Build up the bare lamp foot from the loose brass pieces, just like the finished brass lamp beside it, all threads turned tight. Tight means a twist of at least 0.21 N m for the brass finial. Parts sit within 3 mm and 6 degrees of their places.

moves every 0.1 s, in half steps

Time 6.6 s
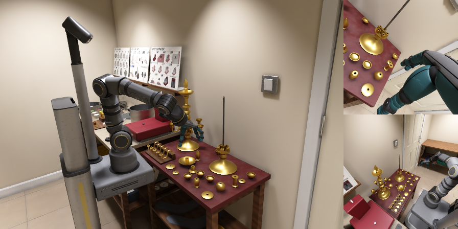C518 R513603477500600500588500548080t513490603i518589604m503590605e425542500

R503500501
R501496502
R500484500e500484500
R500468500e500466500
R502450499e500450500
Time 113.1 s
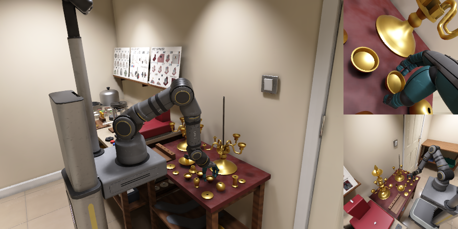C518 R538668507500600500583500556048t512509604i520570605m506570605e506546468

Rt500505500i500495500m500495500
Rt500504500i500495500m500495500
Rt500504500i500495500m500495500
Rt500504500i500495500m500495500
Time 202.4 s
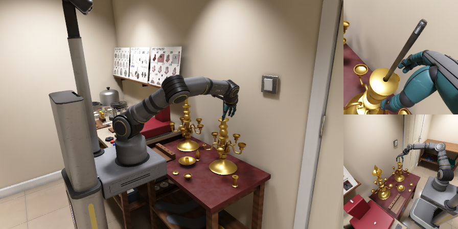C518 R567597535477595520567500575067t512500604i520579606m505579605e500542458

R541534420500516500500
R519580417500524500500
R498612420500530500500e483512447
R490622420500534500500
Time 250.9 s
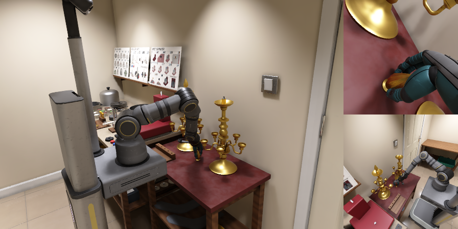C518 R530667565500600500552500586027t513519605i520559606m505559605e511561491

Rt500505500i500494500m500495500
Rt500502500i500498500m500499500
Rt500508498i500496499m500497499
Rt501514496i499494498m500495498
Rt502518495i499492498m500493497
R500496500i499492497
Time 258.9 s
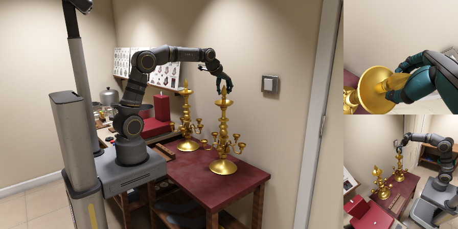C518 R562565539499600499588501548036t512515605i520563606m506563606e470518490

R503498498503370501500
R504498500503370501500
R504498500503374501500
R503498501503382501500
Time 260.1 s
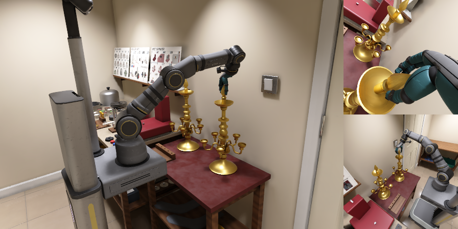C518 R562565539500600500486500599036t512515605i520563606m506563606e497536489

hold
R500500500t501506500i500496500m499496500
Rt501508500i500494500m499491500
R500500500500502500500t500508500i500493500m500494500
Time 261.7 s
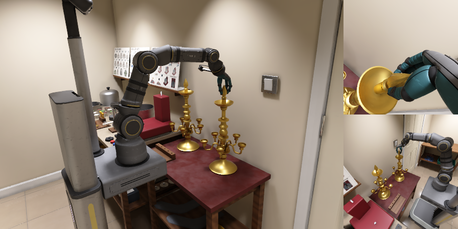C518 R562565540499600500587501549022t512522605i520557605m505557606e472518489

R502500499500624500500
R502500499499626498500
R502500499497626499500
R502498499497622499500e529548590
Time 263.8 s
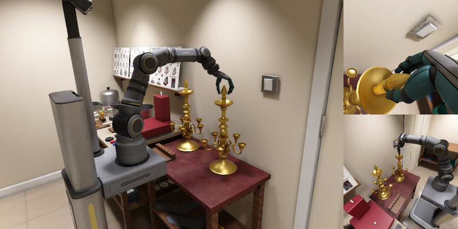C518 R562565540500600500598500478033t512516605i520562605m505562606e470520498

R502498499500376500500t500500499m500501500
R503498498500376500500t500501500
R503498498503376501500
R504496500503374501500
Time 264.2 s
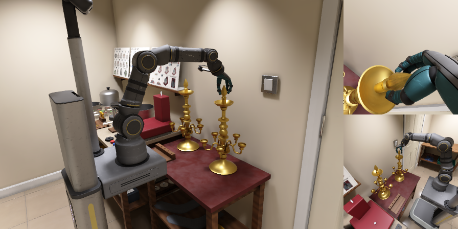C518 R562565539500600498580501560036t512515604i520563605m505564606e472518489

R504498500503374501500
R504498500503378501500
R503500501504386502500
R502500499504408502500
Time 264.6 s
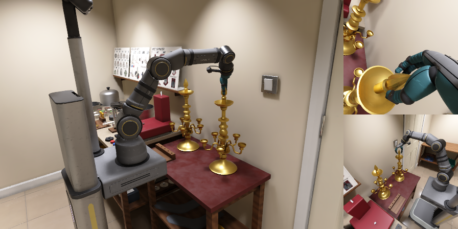C518 R562565540501600499517501599035t513515604i520563605m505564606e487526488

R501500497502430503500
R501500497501460502500
R499500498
hold
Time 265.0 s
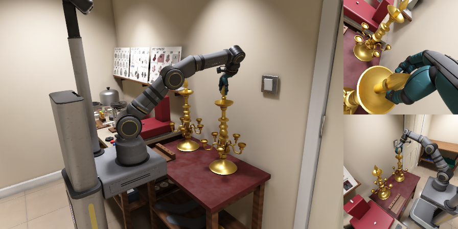C518 R562565540500600500485500599035t513515604i520563605m505564606e497536490

hold
hold
Rt500503500i500497500m501497500
Rt500508500i500492500m501491500
R500500500500502500500t500502500i500498500m500498500
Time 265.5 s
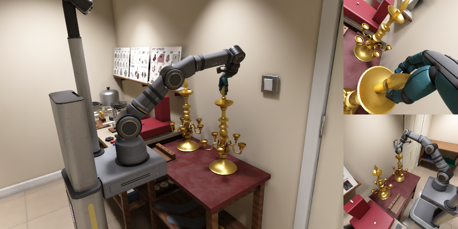C518 R562565539500600500485500599030t513518604i520560605m506560606e497535490

Rt501507499i500497500m500497499
R502500499500506500500t501512497i499495498m500495497
R502500499500510500500t501516496i499492498m500493497
R500498500500520500500
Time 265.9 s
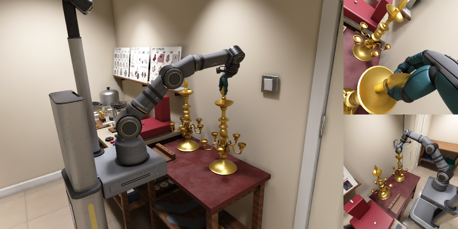C518 R562565539500600500489500599023t513522604i520558605m506558604e496534490

R500498500500532500500m499493498
R501498502500560500500t502514496i499493498
R503498501500588500500
R500498500500610500500t502515496
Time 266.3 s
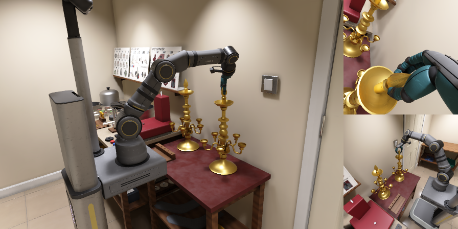C518 R562565540499600500521501598023t513522604i520557605m505557604e487526488

R502500499500620500500
R502500499501624497500
R502500499499624498500
R502498499499624498500
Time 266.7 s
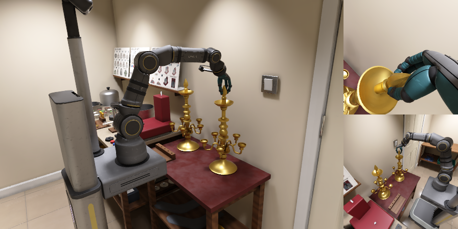C518 R562565539499600500583501556023t513522604i520558605m505557604e472518489

R503500501499624498500
R503498501499624498500
R502498499499624498500
R503498498499622498500
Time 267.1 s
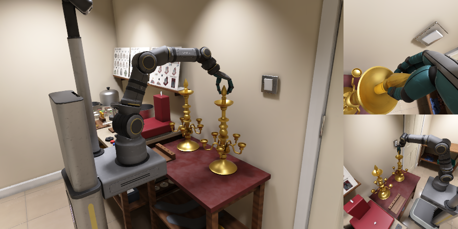C518 R562565540499600501599501484023t513522604i520558605m505557604e470521498

R503498498497614499500
R502498499497594499500
R502500499497570499500
R501500497497540499500
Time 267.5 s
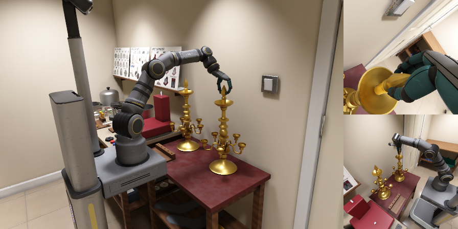C518 R562565540500600501572500430023t512522604i520557605m505557605e478531511

R501500497498518501500
hold
hold
hold
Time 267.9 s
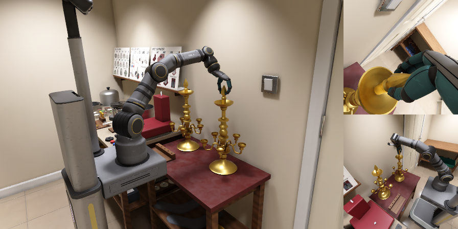C518 R562565540500600500566500425023t512522604i520557605m505557605e480533512

Rt501508498i499497499m500497499
R501498497500494500500t499500500i500499500m500499500
R501498497500480500500t500499500i500501500m500501500
R501498497500462500500t500499500i500502500m500502500
R501498497500436500500t500499500i500503500m500503500
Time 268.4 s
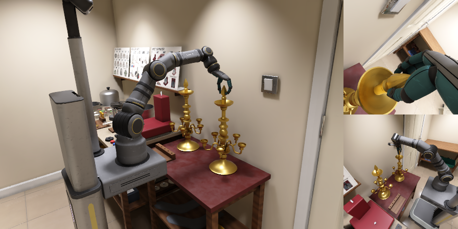C518 R562565540500600500574500432026t512519604i520559605m505558605e478530510

R501498497500410500500t500498500i500503500m500503500
R501498497500390500500t500497500
R501498497500380500500i500501500
R502498499500376500500t500498500m500501500
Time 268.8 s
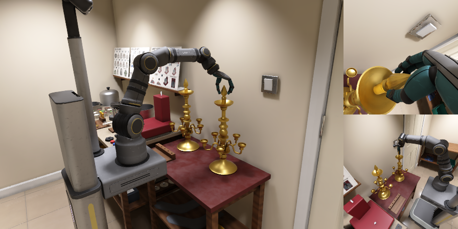C518 R562565539500600499598500478031t512517604i520561605m505561605e470520498

R502498499502376499500i500501500m500501500
R502498499503376501500
R503498498503376501500m501501500
R504498500503374501500
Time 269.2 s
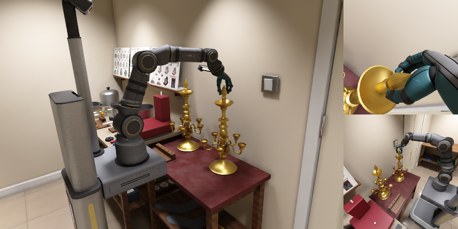C518 R562565539500600499580501560034t512516604i520562605m505562605e472519489

R504498500503374501500
R503498501503378501500
R503498501503386501500
R502500499504406502500
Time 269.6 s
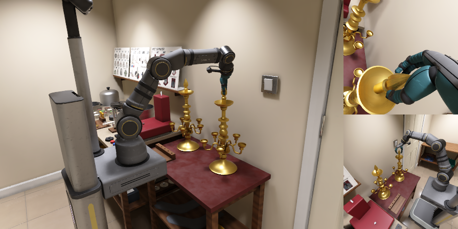C518 R562565540501600499518501598034t512516604i520562605m506563605e487526488

R501500497502430503500
R501502497501460502500
hold
R499500498
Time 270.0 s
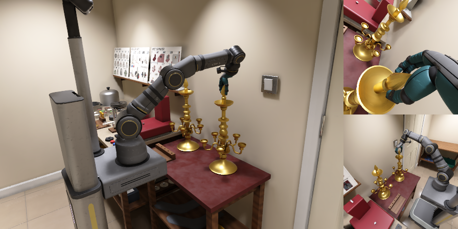C518 R563565539500600500486500599034t512516604i520562605m506563605e497536490

hold
hold
Rt500503500i500498500m500498500
Rt500509500i500493500m500492500
R501498502500502500500t501503500i500496501m500497501
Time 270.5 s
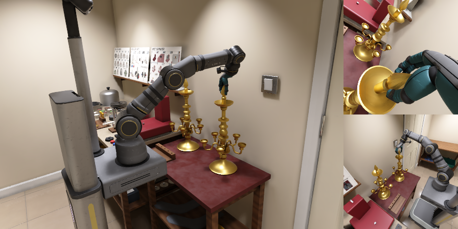C518 R562565539500600500486500599029t512519604i520560605m506560605e497535490

Rt501506499i500498500m500498500
R500500500500506500500t501510497i499497499m499497498
R500500500500510500500t501516495i499494498m499494497
R500500500501520502500t501515496
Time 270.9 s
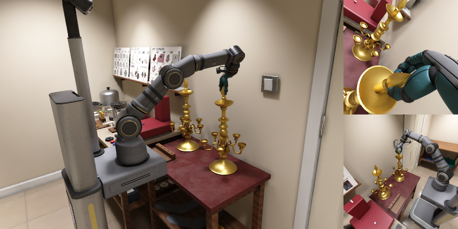C518 R562565539500600500489500599023t512522604i520558605m505558604e496534489

R500498500500532500500t501515496i499493498m500494498
R501498502500560500500
R501498502500588500500i499493499
R500498500500610500500
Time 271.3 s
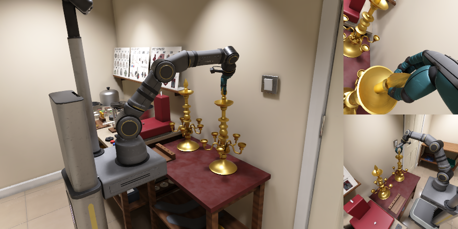C518 R562565539500600500521500598023t512522604i520558605m505557604e487526488

R500500500500620500500
R500500500499624498500
R500500500499624498500
R501498502499624498500
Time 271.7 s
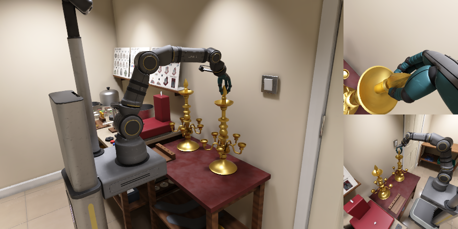C518 R562565539499600500582501557023t511522604i520558605m505558604e472518489

R503500501499624498500
R503498501499626498500
R503498501499626498500
R504498500499622498500
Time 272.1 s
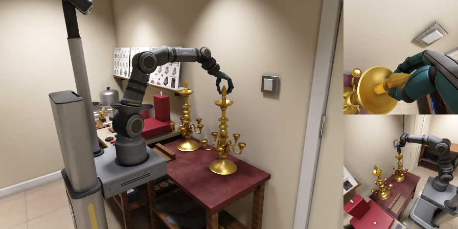C518 R562565540499600501599501484023t511522604i520558605m505558604e470521498

R502498499496614498500
R502498499497594499500t504515496m500494499
R502500499497570499500
R502500499500540500500
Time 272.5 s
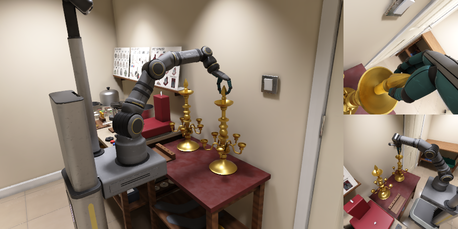C518 R562565540500600500572500430023t511522604i520557605m505558605e478531510

hold
hold
R501500497498502501500
hold
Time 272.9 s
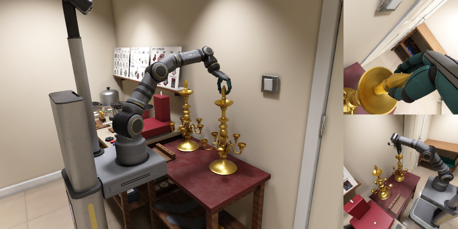C518 R562565540500600500566500425023t511522604i520557605m505558605e480533512

hold
R502498499500498500500t503512497i499495498m500496498
R502498499500494500500t501504499i500498499m500499499
R502498499500480500500t500499500i500501500m500501500
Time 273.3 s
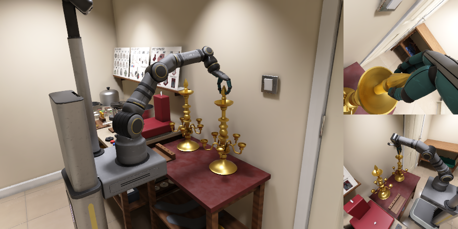C518 R562565540500600500567500426024t512522604i520558605m505558605e480533512

R502498499500464500500t500499500i500501500m500501500
R501498497500434500500t500499500i500502500m500502500
R501498497500410500500t500498500i500503500m500503500
R501498497500390500500t500497500i500504500m500504500
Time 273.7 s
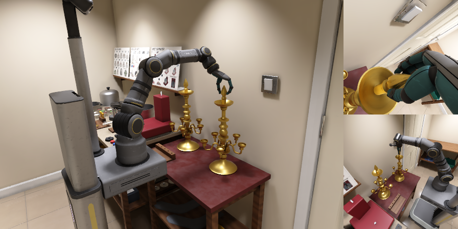C518 R562565540500600499588500453028t512519604i520560605m505560605e474525505

R501500497503380501500t500496499
R502500499503376501500t500497500
R502498499502376499500
R502496499502376499500
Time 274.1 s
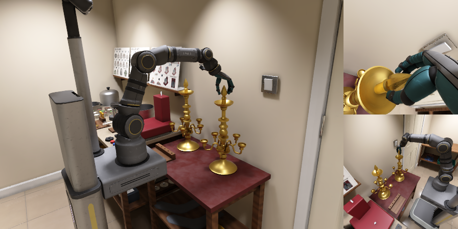C518 R562565540499600499597501526035t512515604i520563605m505563605e469518492

R502498499502376499500t501500500
R504498500503374501500
R504500500503374501500
R504498500503378501500
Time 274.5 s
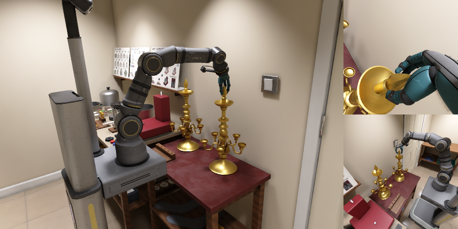C518 R562565540500600499551501586035t512515604i520563605m505563605e479521488

R502498499503386501500
R500498500504406502500
R501500497502430503500
R501502497501460502500
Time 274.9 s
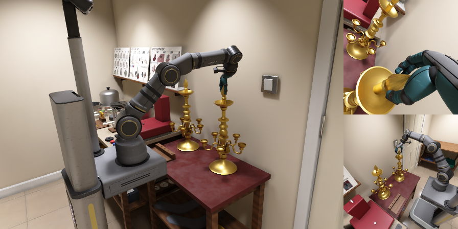C518 R562565540500600500493500600035t512515604i520563605m505563605e495533489

hold
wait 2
R500498500
hold
hold
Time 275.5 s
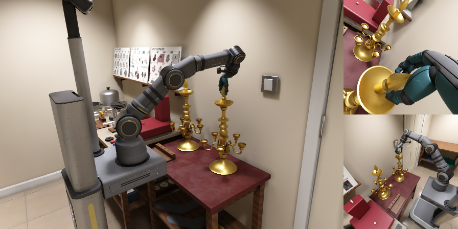C518 R562565540500600500486500599035t512515604i520563605m505563605e497536489

hold
R501498502
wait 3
Rt500502500i500498500m500498500
Rt500508500i500492500m500492500
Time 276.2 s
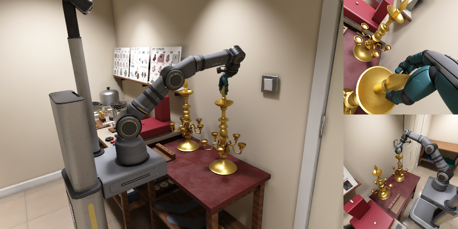C518 R562565540500600500486500599035t512515604i520563605m505563605e497536490

R500500500500502500500t500504500i500496500m500496500
Rt501505500
R500500500500504500500t501510498i499498499m500498499
R500500500500508500500t501516496i499495499m500495498
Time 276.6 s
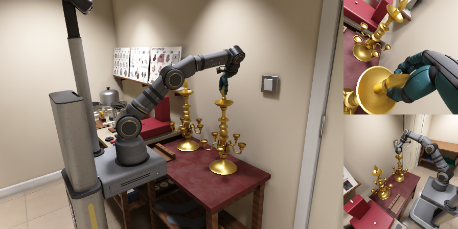C518 R562565540500600500487500599026t513520604i520558605m505558605e497535489

R500500500500520500500
R498500501500534500500t501515496i499493498m500494498
R498500501500562500500t502515496
R498500501500588500500
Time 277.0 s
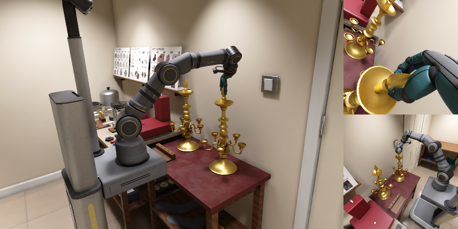C518 R562565540500600500507500600023t511521604i520557604m506557604e491529488

R500500500500610500500i499494499
R500500500500620500500t503515496
R500500500500624500500
R500500500500624500500
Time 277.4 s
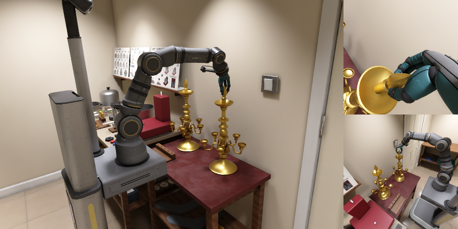C518 R562565539499600500570501571023t511522604i520557605m506557604e474519488

R500500500499624498500
R501500502499624498500
R501500502499626498500
R503500501499626498500e513532578
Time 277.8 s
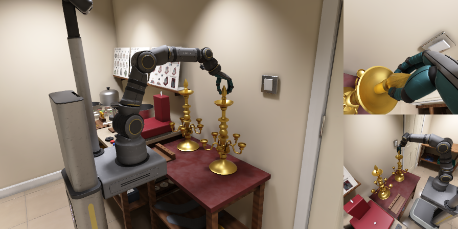C518 R562565539499600501600501503023t512522604i520558605m506558604e470519495

R503500501498622497500
R501500502496614498500
R500500500497594499500
R502500499497570499500
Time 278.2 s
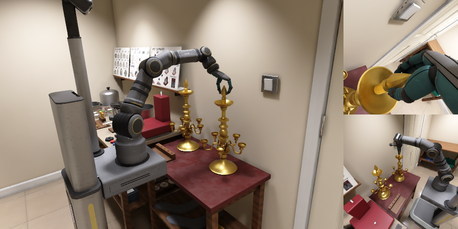C518 R562565540500600500578500438023t512522604i520558605m506558604e476528509

R502500499500540500500t504514496i499493498m499493498
hold
hold
hold
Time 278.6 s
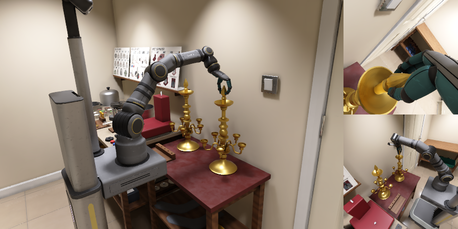C518 R562565540500600500566500425023t512522604i520558605m505557604e480533512

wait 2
Rt502507498i500496499m500497499
R502500499500494500500t500499500i500499500m500499500
R502498499500482500500i500501500m500501500
R500498500500462500500t500499500i500502500m500502500
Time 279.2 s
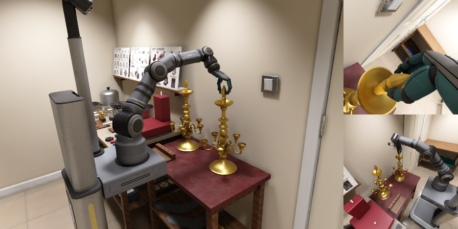C518 R562565540500600500569500428025t512520604i520558605m505557605e479532512

R502498499500434500500t500499500i500503500m500503500
R501498497500410500500t500498500i500503500m500503500
R501498497500390500500t500498500i500502500
R501500497500382500500t500498500
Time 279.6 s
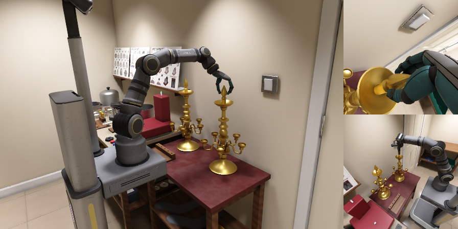C518 R562565540500600500595500469030t512518604i520562605m505561605e471522502

R501500497500376500500t500498500m500501500
R501498497502376499500i500501500m500501500
R502496499503376501500
R503498498503376501500m501501500
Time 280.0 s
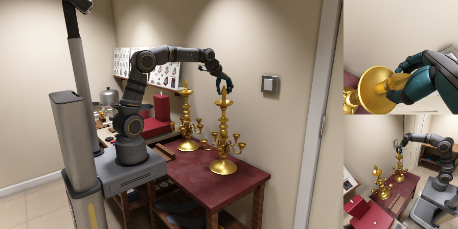C518 R562566540500600499590501544033t512516604i520562605m505562605e470518490

R504498500503374501500t501499500
R504500500503374501500
R504498500503378501500
R502498499503386501500
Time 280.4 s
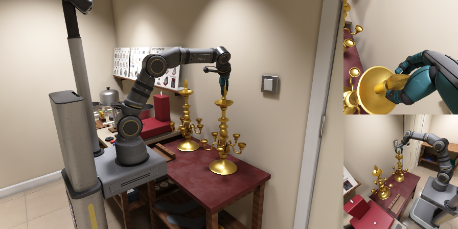C518 R562565540500600499543501590034t513516604i520563605m506563605e483523488

R502500499504406502500
R501500497502430503500
R501502497501460502500
hold
